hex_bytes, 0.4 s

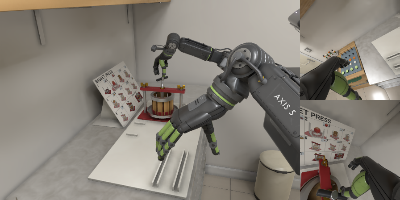R 46 384 1283, 0 100 0, -47 0 88, 64, tips 20 9 124, 24 88 125, 6 88 125, -10 40 66, -21 39 60. L 75 308 442, 0 100 1, 100 0 -9, 96, tips 15 12 123, 21 -106 124, 4 -106 125, -13 -107 122, -28 -104 102. Base. Camera 626, -1 39 92, 100 4 0

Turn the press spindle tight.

9606428178008008004AB7C87E27FF8008008008008008008008008008008008008028037FF8008008000008008008008008008008008008008008008008008008008027FD7FD
